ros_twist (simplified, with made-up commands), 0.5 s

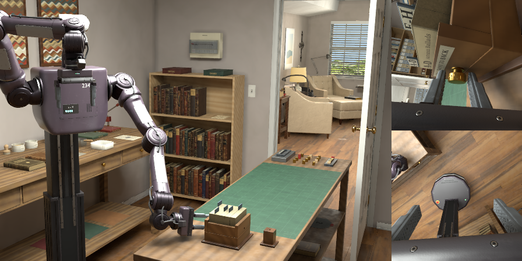R 429 -113 1416, 0 0 -100, 0 -100 0, 110. L 525 390 909, 22 97 -14, 10 -17 -98, 33. Base. Camera 2050 -682 1650, -82 54 -19, 55 84 1

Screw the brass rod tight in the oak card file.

right_twist: {linear: {x: 0.001, y: -0.001, z: 0.000}, angular: {x: 0.00, y: 0.00, z: 0.00}}
right_gripper: {position: 0.110}
left_twist: {linear: {x: -0.012, y: -0.038, z: 0.013}, angular: {x: -0.15, y: -0.09, z: 0.00}}
left_gripper: {position: 0.070}
cmd_vel: {linear: {x: 0.000, y: 0.000}, angular: {z: 0.000}}
